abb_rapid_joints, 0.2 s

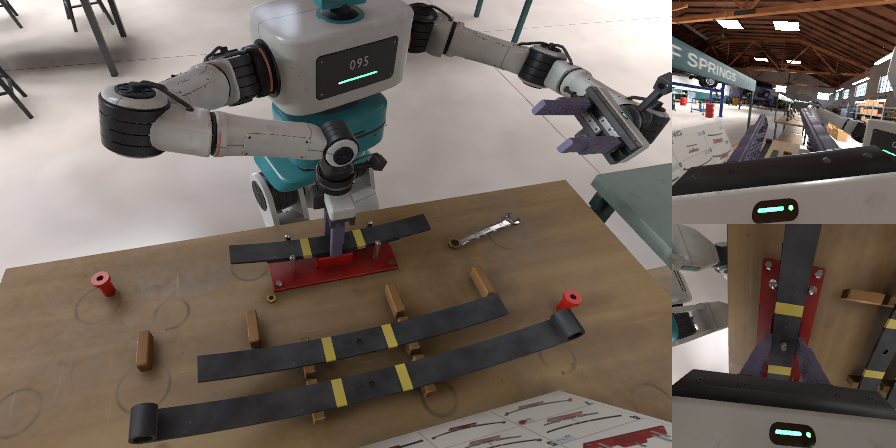R joints 117 46 -118 129 -80 73 5, 344 -180 68, 0 0 -100, 95 -32 0, 45. L joints 81 40 -71 65 0 73 -68, 546 82 392, -13 -96 25, -94 20 27, 62. Torso joints 345. Base. Camera 795 -483 743, -54 37 -75, 54 84 3
T_ROB_R: MoveAbsJ [116.7,46.5,-118.1,128.6,-80.3,72.8,4.8], vmax, fine, tool0;
T_ROB_R: g_MoveTo 44.6;
T_ROB_L: MoveAbsJ [80.8,40.1,-70.7,64.9,0.2,73.2,-68.3], vmax, fine, tool0;
T_ROB_L: g_MoveTo 62.5;
Set_torso [344.9];
Set_base [0.0,0.0,0.0];

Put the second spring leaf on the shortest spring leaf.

T_ROB_R: MoveAbsJ [116.6,46.6,-118.1,128.6,-80.4,72.9,4.8], vmax, fine, tool0;
T_ROB_R: g_MoveTo 65.5;
T_ROB_L: MoveAbsJ [80.8,40.1,-70.7,64.9,0.2,73.3,-68.3], vmax, fine, tool0;
